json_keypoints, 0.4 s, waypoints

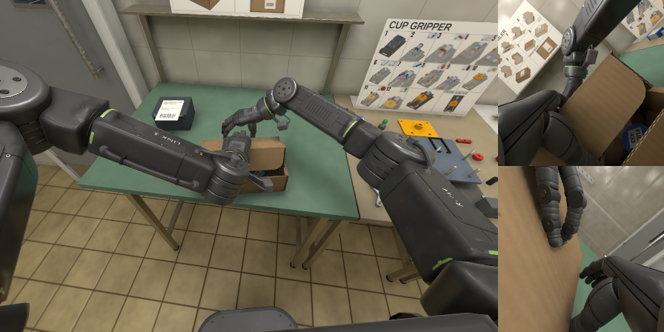R 609 -8 913, 2 26 -97, 7 96 26, 70, tips 13 -2 105, 18 81 105, 3 81 105, -10 81 102, -23 81 90. L 493 -19 954, 41 -3 -91, -89 22 -41, 81, tips 12 8 104, 16 -86 105, 3 -86 105, -10 -85 102, -23 -84 88. Base. Camera 129 -7 1360, 63 -5 -77, -7 -100 0
{"right": {"points": [607.3, -39.0, 1028.8, 606.4, -51.4, 901.2, 612.5, 35.5, 924.5], "thumb": [12.9, -1.7, 104.5], "index": [18.1, 81.1, 105.0], "middle": [3.1, 80.9, 105.3], "ring": [-10.5, 80.7, 102.4], "little": [-23.3, 80.7, 89.5]}, "left": {"points": [443.4, -14.9, 1063.5, 448.4, -8.0, 933.7, 537.6, -29.7, 975.0], "thumb": [12.1, 8.4, 103.7], "index": [16.5, -86.4, 105.0], "middle": [3.4, -86.2, 105.3], "ring": [-10.3, -85.5, 102.4], "little": [-23.1, -84.1, 87.8]}, "base": [0.0, 0.0, 0.000]}

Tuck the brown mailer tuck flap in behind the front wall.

{"right": {"points": [607.7, -38.5, 1028.3, 606.7, -51.3, 900.6, 613.0, 36.2, 924.1], "thumb": [14.8, -2.5, 104.5], "index": [18.1, 81.5, 105.1], "middle": [3.0, 81.0, 105.2], "ring": [-10.4, 80.6, 102.3], "little": [-23.5, 81.9, 88.9]}, "left": {"points": [456.5, -15.0, 1057.3, 446.1, -7.6, 933.0, 512.8, -22.3, 946.0], "thumb": [16.0, -48.7, 94.8], "index": [15.9, -54.6, 107.6], "middle": [3.5, -68.3, 105.0], "ring": [-10.2, -75.5, 103.3], "little": [-23.1, -82.0, 89.4]}, "base": [0.1, 0.0, 0.000]}
